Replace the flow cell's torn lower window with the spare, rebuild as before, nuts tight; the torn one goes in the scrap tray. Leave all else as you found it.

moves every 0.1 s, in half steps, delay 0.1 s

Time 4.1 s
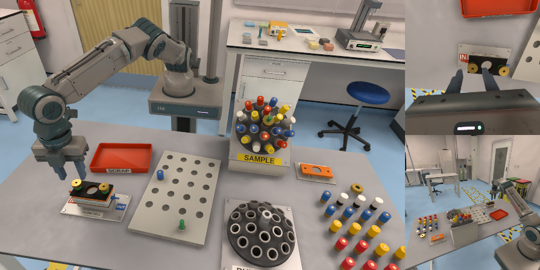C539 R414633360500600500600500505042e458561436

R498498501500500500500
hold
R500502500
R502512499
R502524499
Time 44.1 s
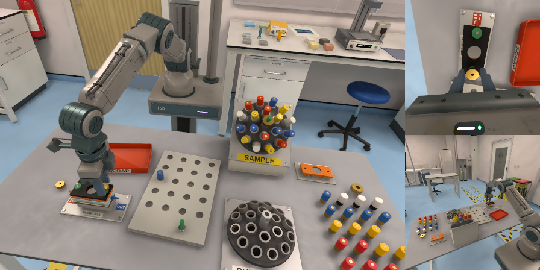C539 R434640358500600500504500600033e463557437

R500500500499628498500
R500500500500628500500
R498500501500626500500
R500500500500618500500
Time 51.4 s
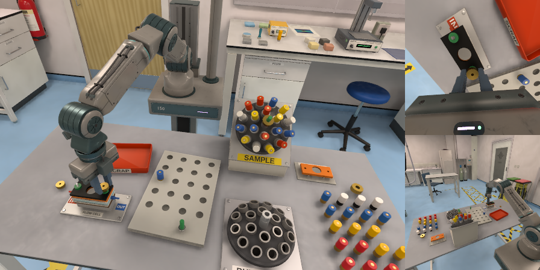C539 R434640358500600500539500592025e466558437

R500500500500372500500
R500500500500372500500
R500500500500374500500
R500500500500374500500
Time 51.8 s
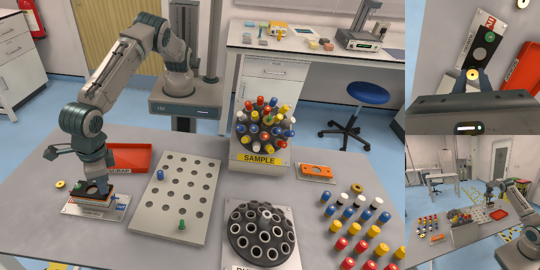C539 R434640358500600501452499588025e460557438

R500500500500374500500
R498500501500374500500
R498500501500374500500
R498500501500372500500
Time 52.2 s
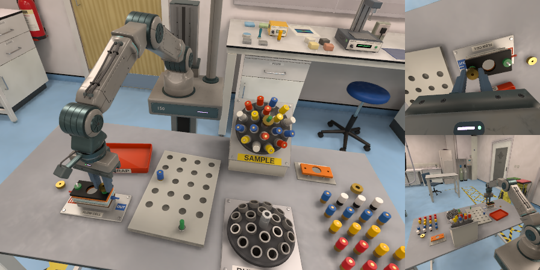C539 R434640358500600501401500517025e455556439

R498500501500372500500
R498500501500374500500
R498500501500374500500
R498500501500374500500
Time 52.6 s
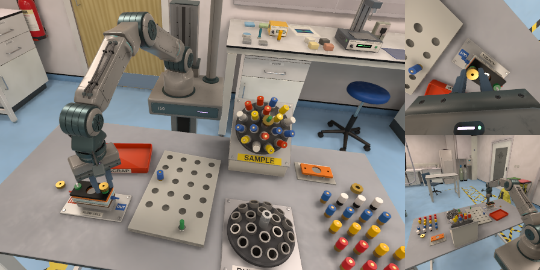C539 R434640358500600501425500433025e449557441

R498500501500374500500
R498500501500374500500
R498500501500374500500
R498500501500374500500
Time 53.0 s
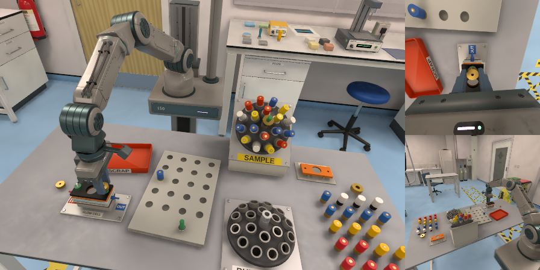C539 R434640358500600501505501400025e444558442

R498500501500382500500
R498500501500422500500
hold
hold
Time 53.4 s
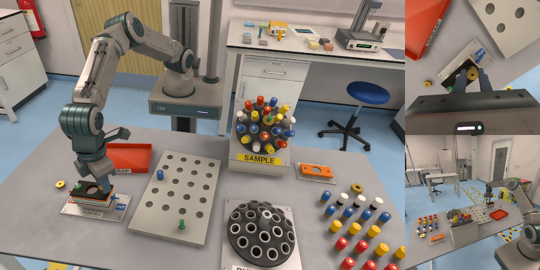C539 R434640358500600500573501432025e440559443

R498500501500500500500
hold
hold
R498500501500502500510
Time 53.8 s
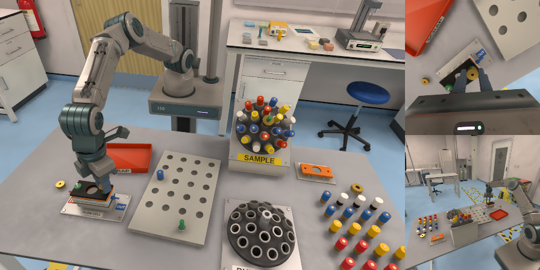C539 R434640358500600500575501434025e439559443

R498500501500502500509
hold
hold
R503500501500508500500
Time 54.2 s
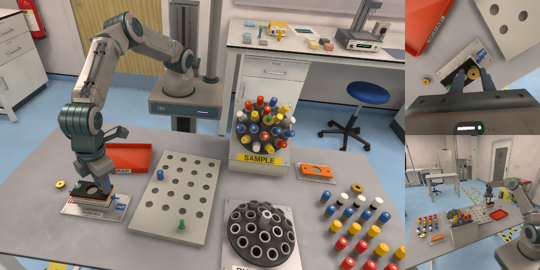C539 R433640358500600501575501434034e439559443

R502500499500550500500
R502498499500596500500
R500498500500622500500
R500498500500626500500
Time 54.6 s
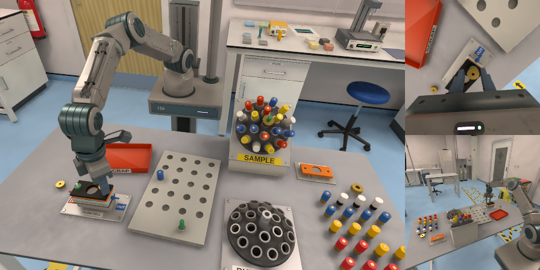C539 R433640358500600501549501413034e441559442

R500500500500626500500
R500500500500626500500
R500500500500626500500
R500500500500626500500
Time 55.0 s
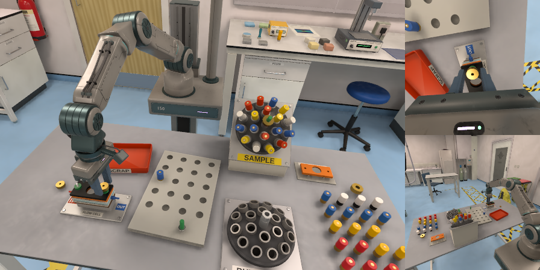C539 R434640358500600500463500407034e447557441

R500500500500626500500
R501500502500628500500
R500500500500628500500
R500500500500626500500
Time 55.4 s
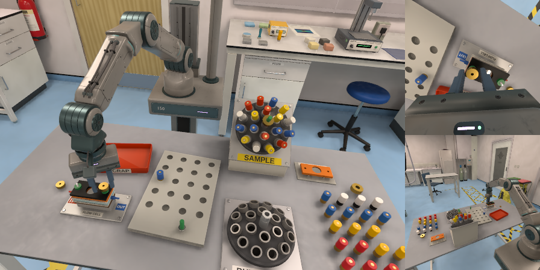C539 R434640358500600500404500471034e452556440

R500502500500626500500
R500500500499626498500
R500500500499626498500
R500500500502626499500
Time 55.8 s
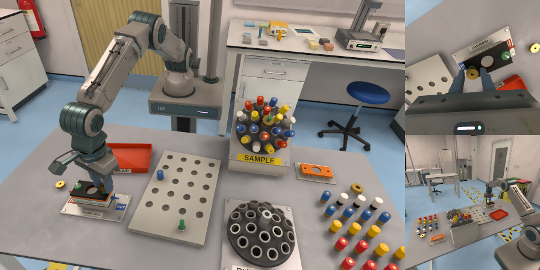C539 R434640358500600500418500557034e458556439

R501502502502626499500
R500500500500626500500
R500498500500626500500
R500500500500626500500
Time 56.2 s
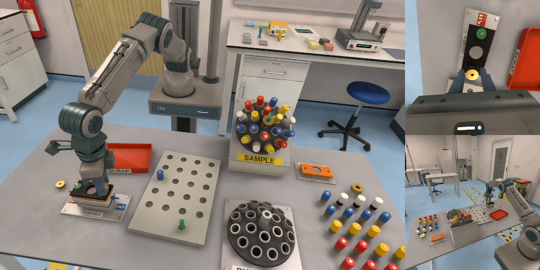C539 R434640358500600500493500600034e463557437

R500502500500626500500
R500500500500626500500
R500500500500628500500
R500500500500618500500
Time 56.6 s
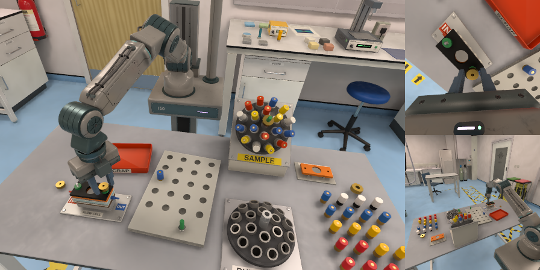C539 R434640358500600500574500568034e468559436

R500500500500576500500
R500500500500522500485
R498500501500456500500
R498500501500404500500
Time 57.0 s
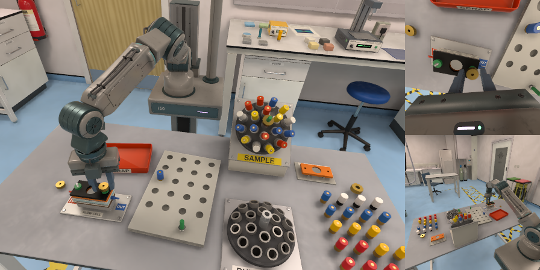C539 R434640358500600500598500519028e471560435

R500498500500378500500
R500498500500374500500
R500498500500374500492
R500498500500374500500
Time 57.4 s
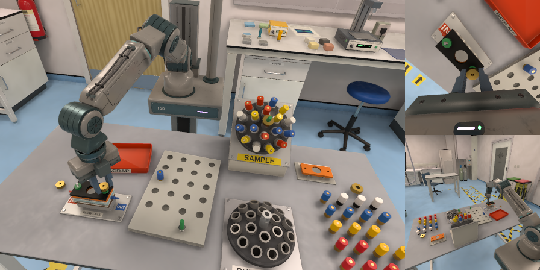C539 R434640358500600501558500581025e467558436

R500498500500374500500
R500498500500372500500
R500498500500372500500
R500498500500374500500
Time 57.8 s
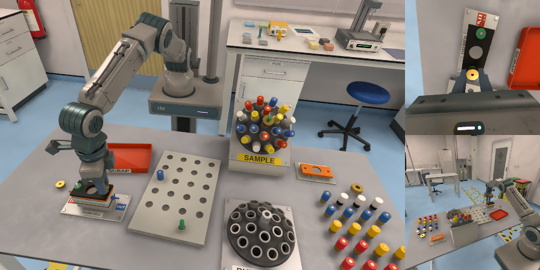C539 R434640358500600501473499596025e462557438

R500498500500374500500
R498498501500374500500
R498498501500374500500
R498498501500374500500
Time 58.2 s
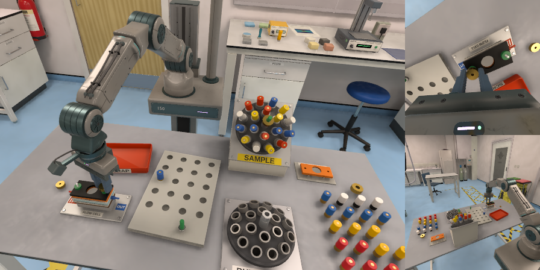C539 R434640358500600500408499539025e456556439

R500498500500374500500
R500498500500374500500
R500498500500372500500
R498498501500372500500
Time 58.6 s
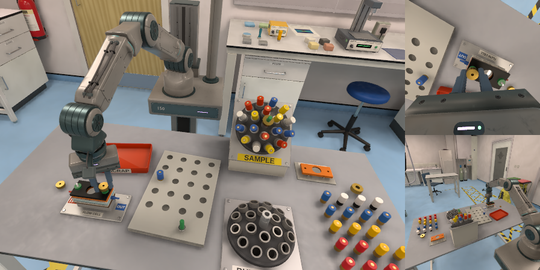C539 R434640358500600500412500452025e451556440

R498498501500374500500
R498498501500374500500
R498498501500374500500
R498498501500374500500
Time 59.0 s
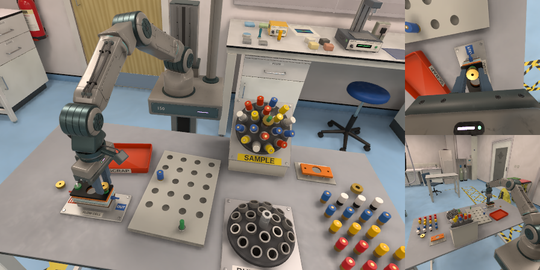C539 R434640358500600500483500401025e445557442

R498498501500374500500
R498498501500382500500
R498498501500422500500
R500498500500476500510
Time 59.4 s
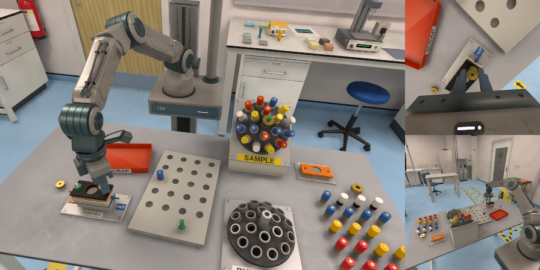C539 R434640358500600501565501424025e440559443

R500498500500544500509
R503500501500596500500
R501500502500622500500
R501500502500626500500
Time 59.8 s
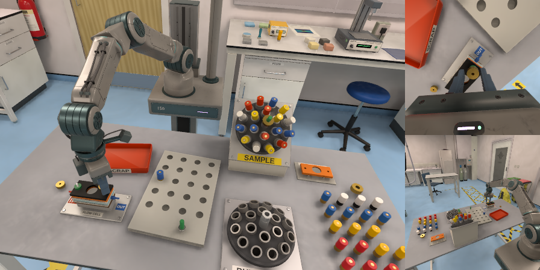C539 R433640358500600500549500413034e441559442

R500500500500626500500
R502500499500626500500
R500500500500628500500
R498500501500628500500
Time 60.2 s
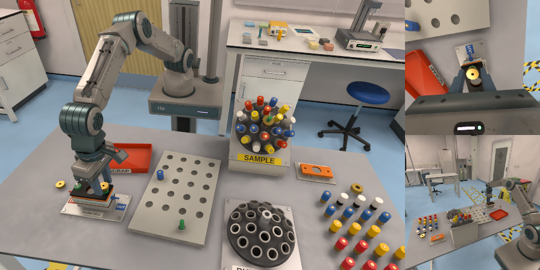C539 R434640358500600500463500407034e447557441

R500500500500626500500
R502500499500626500500
R500500500500626500500
R498500501499626498500
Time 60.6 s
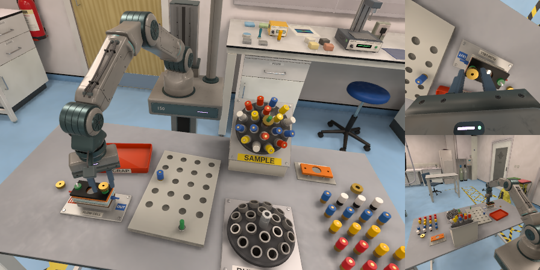C539 R434639358499600500404499472034e453556440

R500500500499626498500
R500500500502626499500
R500500500502626499500
R500500500500626500500
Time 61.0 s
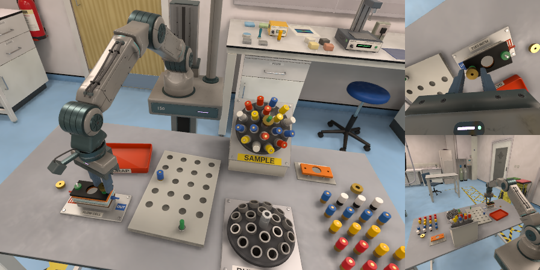C539 R434639358500600500418500557034e458556439

R501500502500626500500
R501500502500626500500
R500500500500626500500
R500500500500628500500
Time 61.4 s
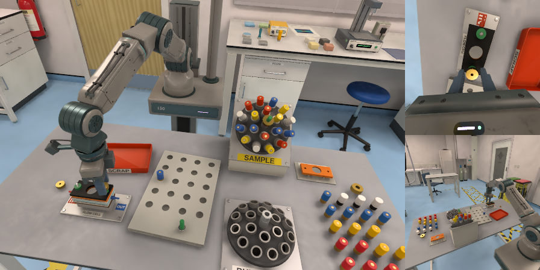C539 R434640358500600500493500600034e463557437

R500500500500628500500
R500500500500626500500
R500500500500626500500
R500500500500618500500
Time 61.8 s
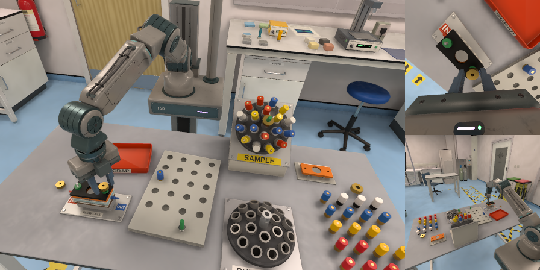C539 R434639358500600500574500567034e468559436

R499500498500576500500
R500500500500530500500
hold
hold
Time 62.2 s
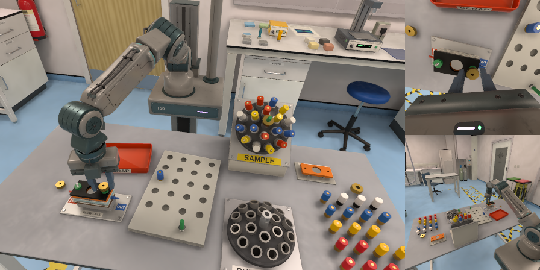C539 R434639358500600501599500517034e471560435

R500500500500500500485
hold
hold
hold
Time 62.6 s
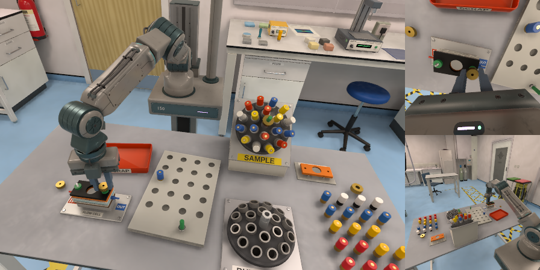C539 R434639358500600501599500517025e471560435

R500500500500492500492
R500500500500450500500
R500500500500404500500
R500500500500378500500
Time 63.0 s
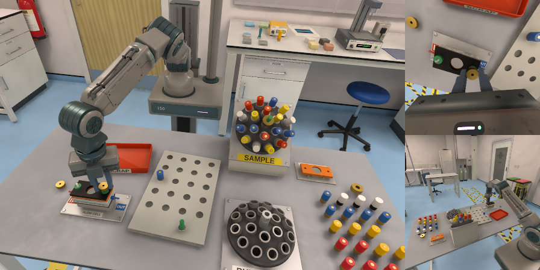C539 R434639358500600501592500539025e471560435

R500500500500374500500
R500500500500374500500
R500500500500374500500
R500500500500374500500
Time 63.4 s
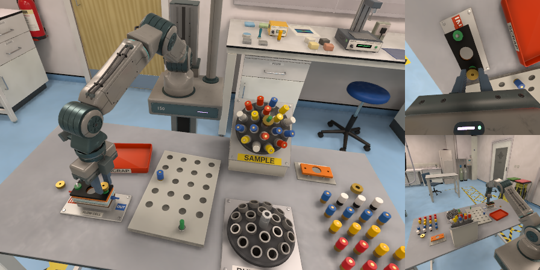C539 R434639358500600501528500596025e466558437

R500500500500374500500
R500500500500372500500
R500500500500372500500
R501500502500374500500
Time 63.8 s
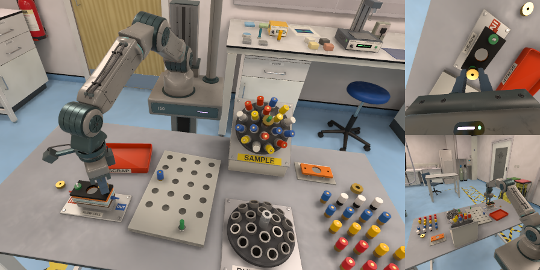C539 R434639358500600501442499582025e460557438

R501500502500374500500
R501500502500374500500
R499500503500374500500
R499500503500374500500
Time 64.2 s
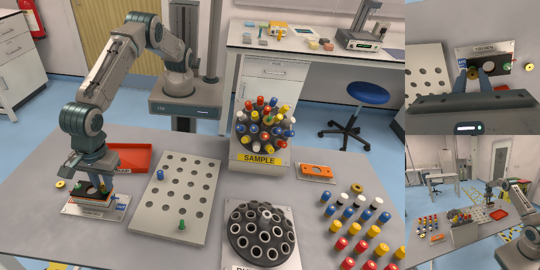C539 R434639358500600500400500506025e455556440

R499498503500374500500
R498498501500374500500
R498498501500372500500
R498498501500372500500
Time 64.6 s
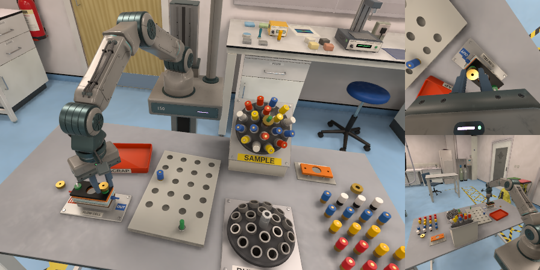C539 R434639358500600500433500426025e450556441

R500498500500374500500
R500498500500374500500
R500496500500374500500
R498496501500374500500
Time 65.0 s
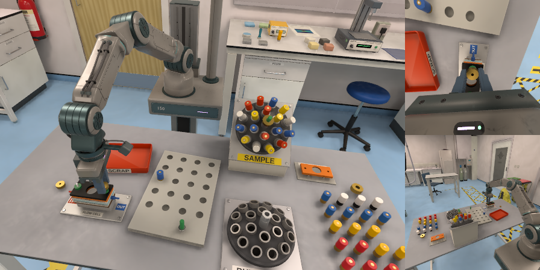C539 R434639358500600501517501401025e444558442

R500498500500382500500
R500498500500424500500
R500498500499468498500
hold
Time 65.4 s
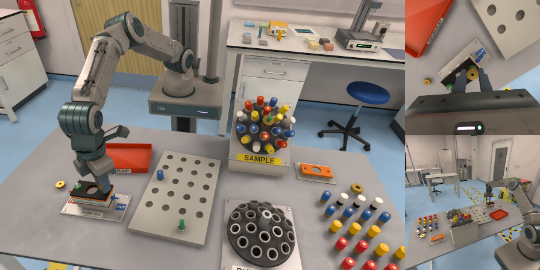C539 R434639358500600501574501433025e440559443

hold
R500488500
R501478502499506503500
R508472512500526500500
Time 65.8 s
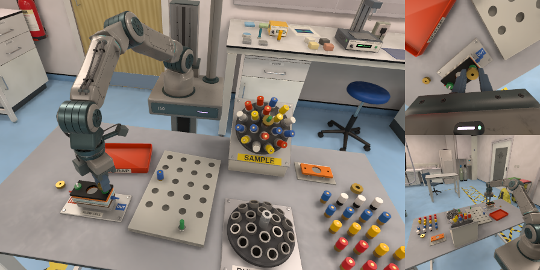C539 R433637358500600500575500434025e440559443

R515478523500548500500
R521490532500570500500
R525500538500584500500
R529508541502594499500
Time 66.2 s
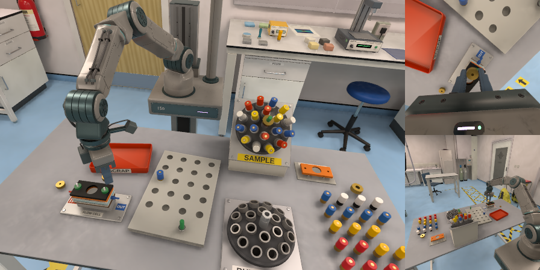C539 R437634363500600500545500411025e442552447

R527512540502600499500
R525516538502604499500
R525516538500604500500
R525518538500602500500
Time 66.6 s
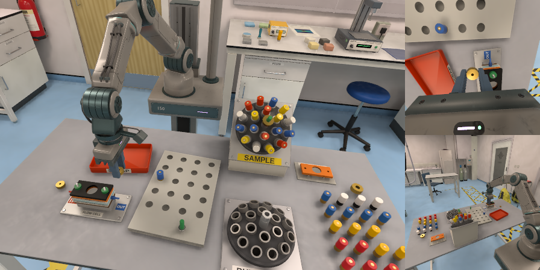C539 R442637371500600500475500403025e449544451

R526522536500600500500
R524526532502596499500
R521530532502586499500
R515550523500564500500
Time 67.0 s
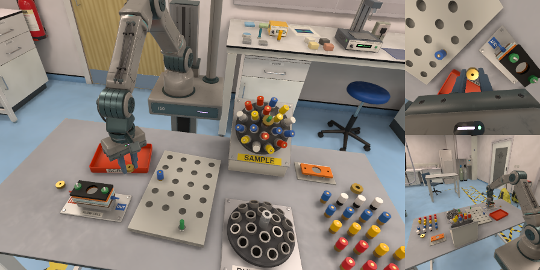C539 R448641378500600500419500441025e456539454

R509568513500542500500
R503578505500522500500
R500574500
R500554500500500500500
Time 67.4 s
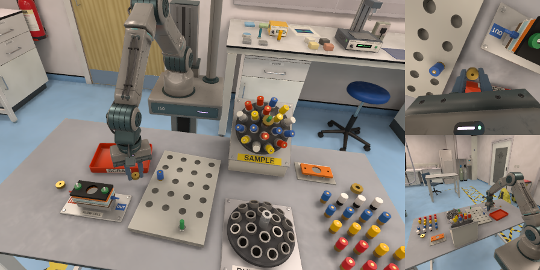C539 R449655380500600500406500465025e459542450

R500532500
R500512500
hold
hold
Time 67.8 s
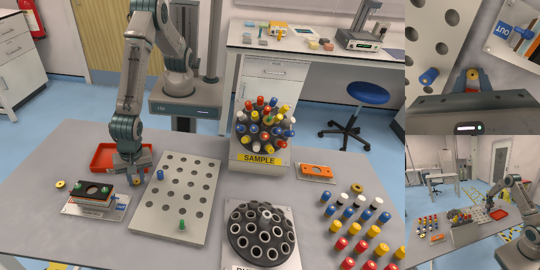C539 R449661380500600500406500465025e459546447

R500500500500500500510
R500500500500500500509
hold
hold
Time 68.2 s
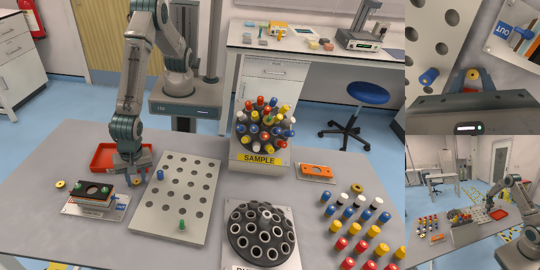C539 R449661380500600500406500465034e459546447

R500498500
R500488500
R500472500
R500446500
R500428500500504500500
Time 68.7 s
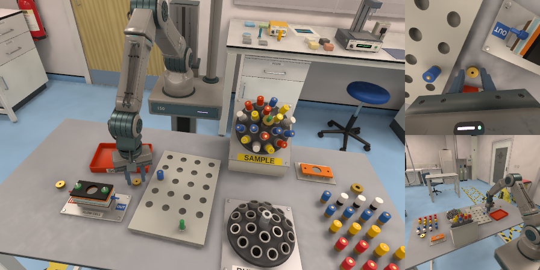C539 R449657380500600500406500465034e459544448

R495424496500516500500
R487432492500532500533
R478450481500554500500
R469466475500572500500
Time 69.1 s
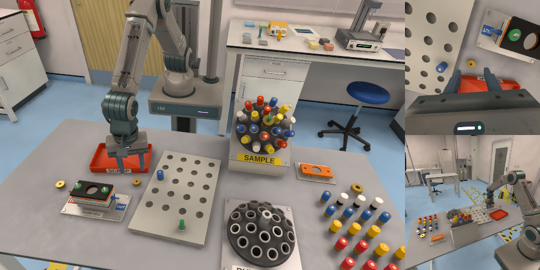C539 R447643379500600500402500480064e460539453

R465478468500584500500
R462480468500590500500
R462484468500594500500
R462486468500596500500
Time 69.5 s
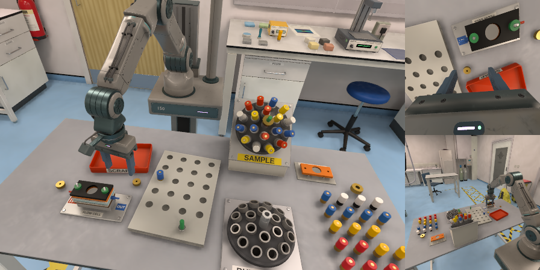C539 R440638373500600500408499539067e462541450

R461488466500596500500
R461490466499596498500
R461492466499592498500
R461496466500588500500
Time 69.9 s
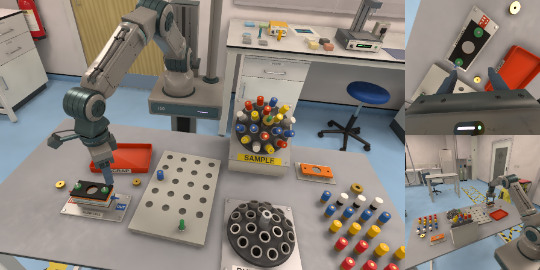C539 R432635366500600500454500589067e463547444

R461500466500582500500
R463508469500572500500
R475518481500548500500
R489526491500524500500
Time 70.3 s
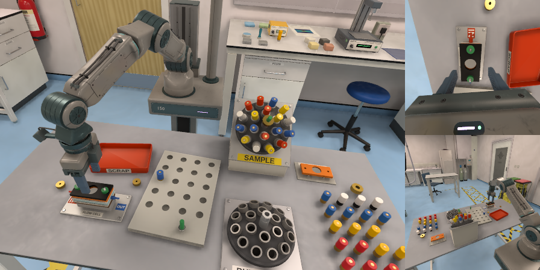C539 R424636360500600501506499600067e461556438

R499520498
R498508501498502501500
hold
hold
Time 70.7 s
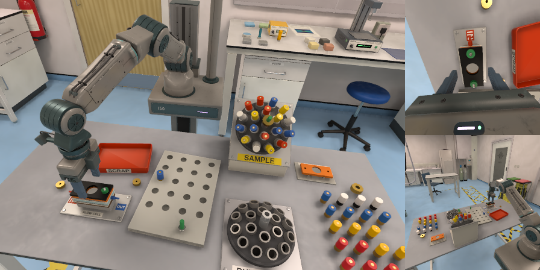C539 R424639359500600500513500599067e460559436

R502508499
R502522499
R500538500
R500548500
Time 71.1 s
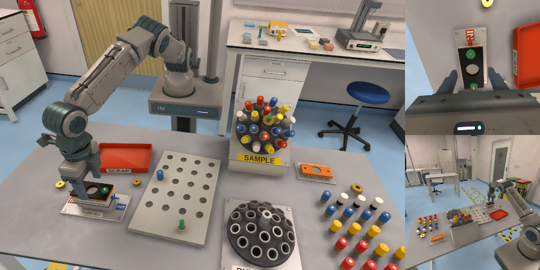C539 R424642359500600500513500599067e460560436

R500550500
R500542500
R500526500
R500512500
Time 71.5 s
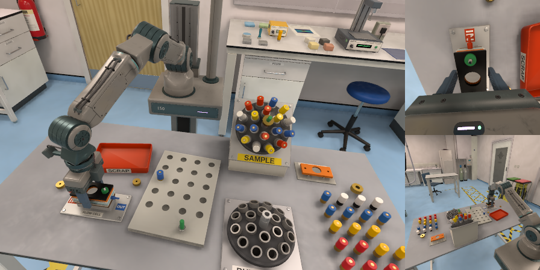C539 R424651359500600500512500599067e460563434

hold
hold
R500500500500500500480
hold
hold
